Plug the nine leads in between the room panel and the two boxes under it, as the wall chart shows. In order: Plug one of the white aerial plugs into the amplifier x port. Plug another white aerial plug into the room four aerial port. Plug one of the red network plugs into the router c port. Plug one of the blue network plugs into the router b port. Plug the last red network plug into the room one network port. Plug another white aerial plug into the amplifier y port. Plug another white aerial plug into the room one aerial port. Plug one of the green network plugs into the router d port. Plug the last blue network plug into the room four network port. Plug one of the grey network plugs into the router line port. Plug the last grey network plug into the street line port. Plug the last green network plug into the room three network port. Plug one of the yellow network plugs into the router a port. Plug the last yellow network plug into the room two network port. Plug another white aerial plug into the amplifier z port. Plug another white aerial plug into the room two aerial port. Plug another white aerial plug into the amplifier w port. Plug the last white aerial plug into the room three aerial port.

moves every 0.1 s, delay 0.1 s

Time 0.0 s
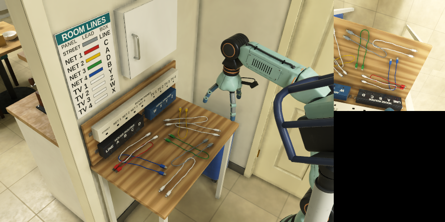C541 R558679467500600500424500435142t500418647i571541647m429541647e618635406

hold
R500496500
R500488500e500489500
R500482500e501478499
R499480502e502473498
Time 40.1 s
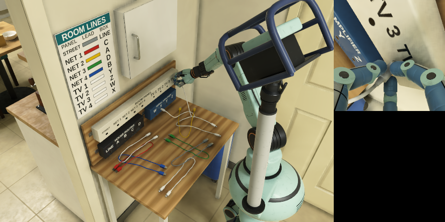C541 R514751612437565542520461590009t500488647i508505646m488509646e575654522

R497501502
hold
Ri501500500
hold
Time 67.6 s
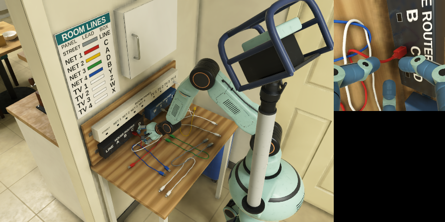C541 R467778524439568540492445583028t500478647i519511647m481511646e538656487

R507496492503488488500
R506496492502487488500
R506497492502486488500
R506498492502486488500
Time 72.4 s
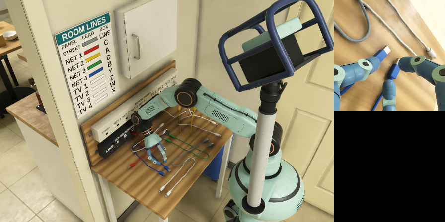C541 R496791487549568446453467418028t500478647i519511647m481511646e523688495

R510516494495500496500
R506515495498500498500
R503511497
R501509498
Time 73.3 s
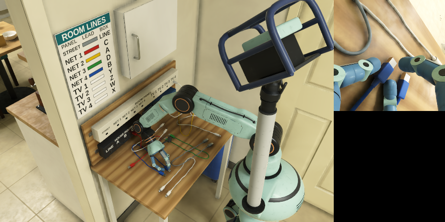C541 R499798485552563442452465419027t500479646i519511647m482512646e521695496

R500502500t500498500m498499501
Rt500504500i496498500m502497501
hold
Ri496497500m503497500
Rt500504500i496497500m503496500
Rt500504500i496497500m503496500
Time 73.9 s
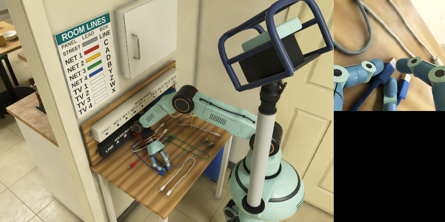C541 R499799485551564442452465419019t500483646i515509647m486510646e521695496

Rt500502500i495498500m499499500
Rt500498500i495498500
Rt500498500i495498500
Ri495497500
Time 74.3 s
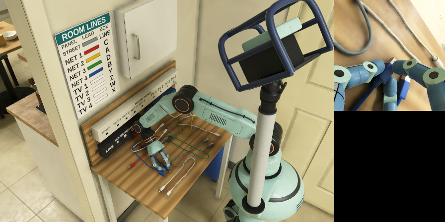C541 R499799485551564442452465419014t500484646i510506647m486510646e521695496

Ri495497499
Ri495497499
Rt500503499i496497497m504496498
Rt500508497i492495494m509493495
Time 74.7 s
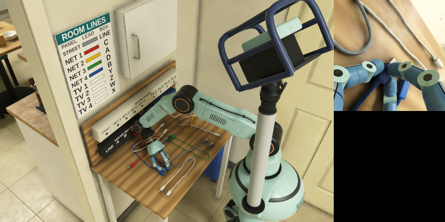C541 R499799485551564442452465419011t500483646i505503647m486509646e521695496

Rt500511495i489493491m513491492
R500500500t500508496i491495494m510493494
R500499500t500508496i490495494m511493494
R500497500t500509496m511492494
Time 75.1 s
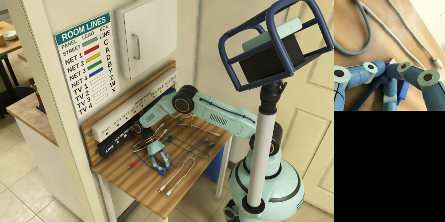C541 R499799485552563442452465419007t500486646i504502644m488509645e521695496

R500494500t500507497i494496496m509493495
R500492500t500506497i497498498m507494496
R500489500m508494496
R500488500i498499499
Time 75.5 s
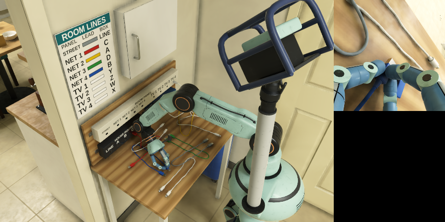C541 R499796485551564442452465419006t500485646i503502644m487509646e521693496

R500491500
hold
hold
Rm508493495
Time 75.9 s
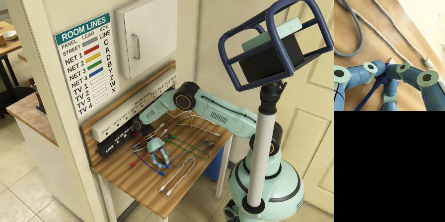C541 R499793485551564442452465419006t500485646i503502644m487509646e522690496

hold
hold
R500495500
R500489501501501500500
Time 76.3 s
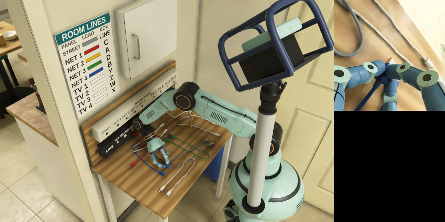C541 R499793485551564442452465419006t500485646i503502644m488509646e522690496

R499486501505504501500
R498485502508508501500i498499499m508492495
R496485503510511501500
R494486504511512502500
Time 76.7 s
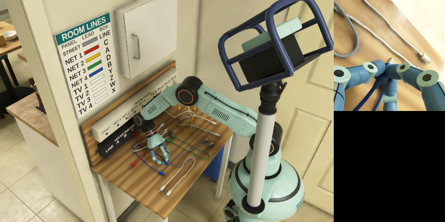C541 R498786486545570444444473421006t500485646i503502644m487508646e526680495

R493488505512513502500
R493491505512514502500
R492493506512515502500
R491495506511515502500
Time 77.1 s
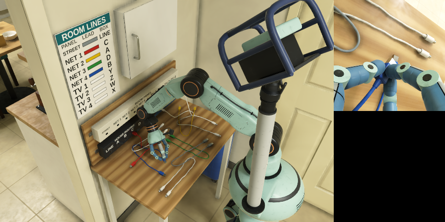C541 R494782488531581450429485431007t500485646i503502644m487508646e531669493

R491496506510515502500i499500500m508491495
R492497506510515502500
R492498506509516502500
R492499505509517502500
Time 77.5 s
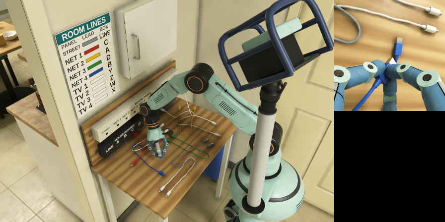C541 R491781491519588456417491445007t500485646i503502645m487508646e533665492

R492500505509517502500
R492500505508517502500
R492500505508517502500
R492500506508517503500
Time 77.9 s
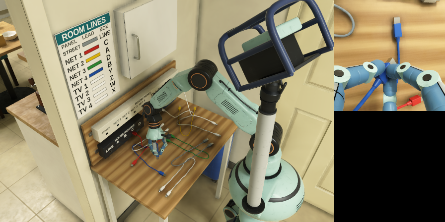C541 R486782494505594466405495471007t500485646i503502645m487508646e537659490

R493500505507517503500
R493500505506517503500
R492500505506517504500
R493501505506517504500
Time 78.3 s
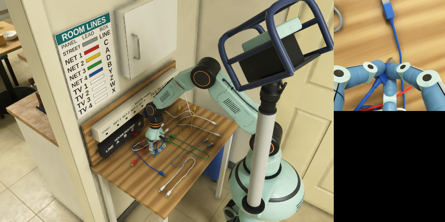C541 R482782496493597476400491495007t500485646i503502645m487508646e539655488

R493500505505518504500t499507497m509491494
R492500505505518504500
R493501505504517504500
R492500505504518505500
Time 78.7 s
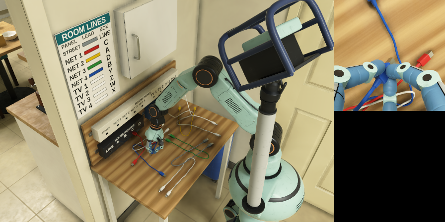C541 R479782498483597485403486518007t500485646i503502645m487508646e540653487

R492500505504518506500
R492500504503517506500
R493501504503518506500
R492501505503518507500
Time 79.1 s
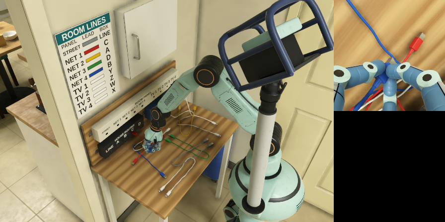C541 R475782501472596496412477542007t500485646i503502645m487508646e541652485

R492500505502517507500
R493500505501517507500
R492501505501517508500
R492501505502516508500
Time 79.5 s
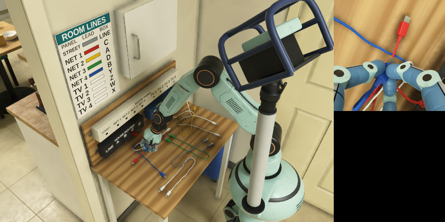C541 R472782503463593507430467563007t500485646i503502645m487508646e541651483

R492501505501517508500
R491501505500516509500
R491501506500516510500
R491501506500516510500
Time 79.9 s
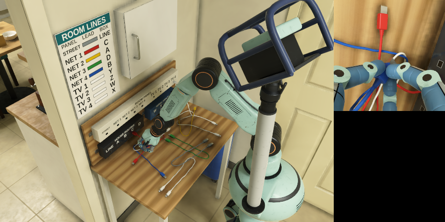C541 R468783506454587518452459577007t500485646i503502645m487508646e539653482

R491501506500516510500
R491502506500515511500t499508496i499499499m510491493
R490502507500515511500
R490501507499514512500
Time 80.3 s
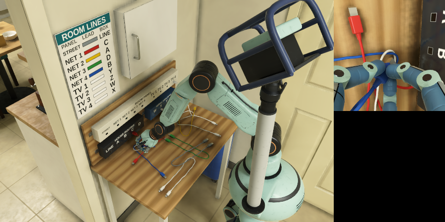C541 R463783509447579530479454586006t500485646i503502645m488508646e536655481

R489501507499514513500m508491494
R489502507499513513500
R488503508499513512500
R488502509499513513500
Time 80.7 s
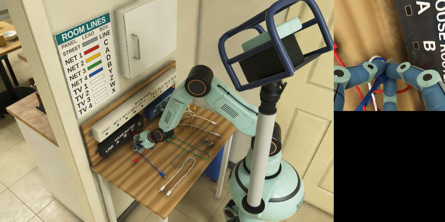C541 R458784513440570540506454589006t500485646i503502644m488508646e532660480

R488502508499511512500
R489502507499508511500
R491502507499506508500
R492502506500504505500
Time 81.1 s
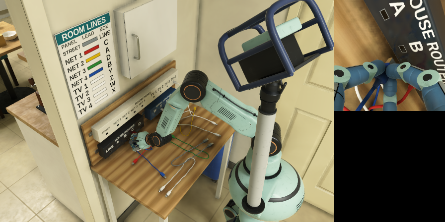C541 R453784516436560548526459587006t500485646i503502644m488508646e528666480

R493501505501502504500
R495501503
hold
hold
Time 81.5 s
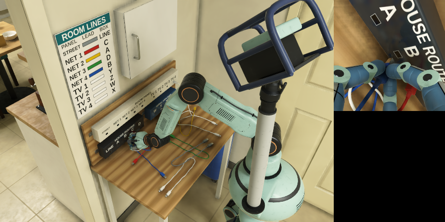C541 R450785518435557550531459586006t500485646i503502644m488508646e526669480

R500500500
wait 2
R497499502498500500500
R494497504496499500500
R494497504
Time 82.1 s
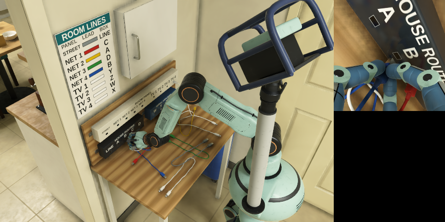C541 R449784519434558548530462587006t500485646i503502644m488508646e526668481

R496499504
R498501503
R499501503
R498501502
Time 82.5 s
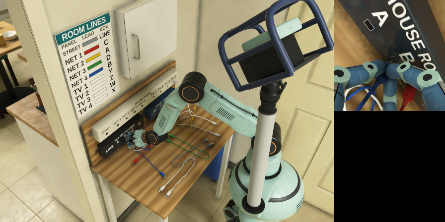C541 R448784520434559548530462588006t500485646i503502644m488508646e526669482

R497501502
R497500502
R497500502i498499499m510491493
R497500502t499510495i497499499m511490492
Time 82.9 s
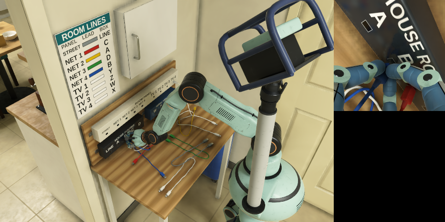C541 R447784521434559548530462588007t500485646i503502644m487508645e526669482

R498501502t499511494i495498498m512489491
Rm512489492
Rt499510495i496498499
Rt499510495
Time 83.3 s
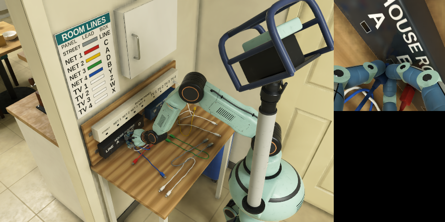C541 R447784521434558548530462588006t500485645i503502644m487508645e526669482

R497502502
R496503503
R496503504
R496503503
hold
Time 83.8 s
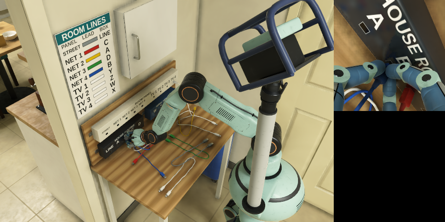C541 R446784522434558548530462588006t500485645i503502645m487508645e526670483

R497503503
hold
hold
R498502501t499509495i497499498m511491493
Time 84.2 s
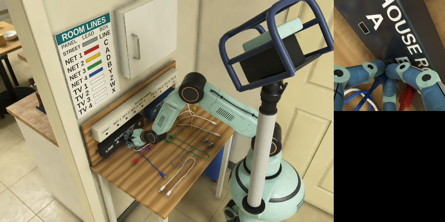C541 R446784522434558548530462588006t500485645i503502645m487507645e526670483

R500501500t500504498i499499499m505496497
R502502498501500501500t500499500i501500500m499500500
R505503497503500502500t500497500i502501500m497501500
R507504495504499503500t500496500i504502500m496502500
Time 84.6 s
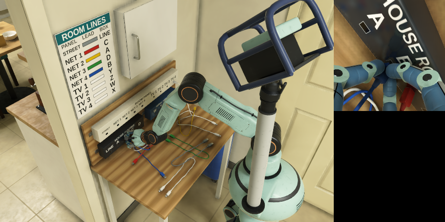C541 R447785521433556549530461587010t500483646i505502645m486509646e525670482

R508504494505499503500i503502500
R506503495504500502500
R504502497503500502500t500502500m501499500
R502501498t500502500
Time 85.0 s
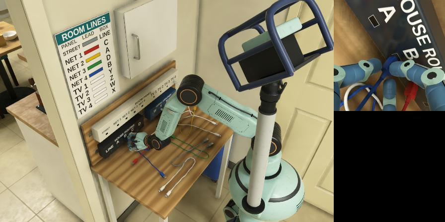C541 R449786519431552551531457585016t500481645i508504645m483510645e524672481

hold
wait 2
Rt500503501i498499501m502499501
R501500500i500500501
Rt500503501i502501501m502499501
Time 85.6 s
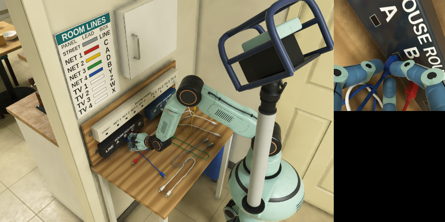C541 R450786519431551551531457585012t500484646i508504646m485509646e524672481

Rt500504500m503498500
Rt500505500m504498500
Rt500505500m504498500
Rt500499500m504498500
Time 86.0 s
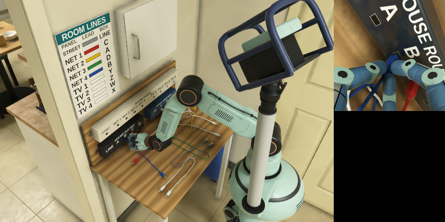C541 R450786519431551551531457585009t500488647i510505647m488507647e524672481

Rt500504498i495497497m505497497
R499500500t500506497i492496496m507495496
Rt500507497m506496496
hold
Rt500507497i493496496m508495495
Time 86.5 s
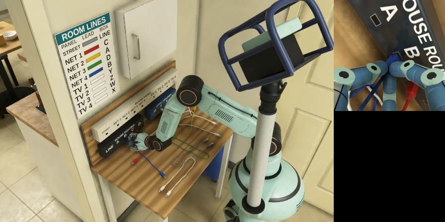C541 R450786519431551551531457585005t500489646i507504645m489506647e524672481

Ri492495496m509495495
R499499501t500508496i491495495m510494494
R499499502t500509495i490494494m511493493
R498499502t500510495i489493493m513493492
R496499503t500511495i488493493m514492492
R494499504t500511494i487492492m515492491
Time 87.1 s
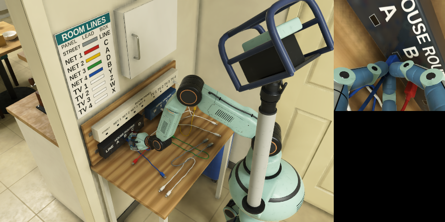C541 R450785519431551551531457585005t500490646i507504645m489506647e524672481

R493499505t500512494i486492491m516491490
R492500506t500511494i488493492m515492491
R492499507t500507497i493496496m510496495
R492499507t500505498i495497497m508497496
